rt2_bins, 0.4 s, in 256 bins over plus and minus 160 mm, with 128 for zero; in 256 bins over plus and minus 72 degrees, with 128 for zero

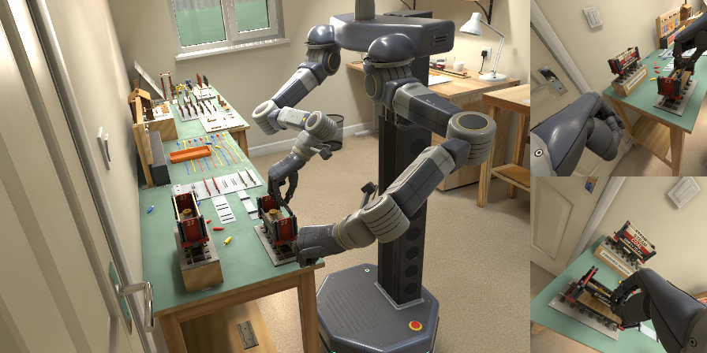R 400 182 141, 10 -3 -99, 100 -1 10, 0, tips 15 38 124, 24 53 126, 6 53 126, -11 43 56, -22 42 51. L 432 469 145, 2 -39 -92, -84 49 -23, 0, tips 21 -44 81, 17 -48 125, 6 -44 74, -10 -40 66, -22 -39 60. Base. Camera 692 1175 719, -22 -87 -43, -95 29 -11

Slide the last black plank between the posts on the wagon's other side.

0 128 126 126 129 128 128 255 128 128 128 128 128 128 128 128 128 128 128 128 128 128 128 128 128 128 128 128 128 255 128 128 128 128 128 128 128 128 128 128 128 128 128 128 128 128 128 128
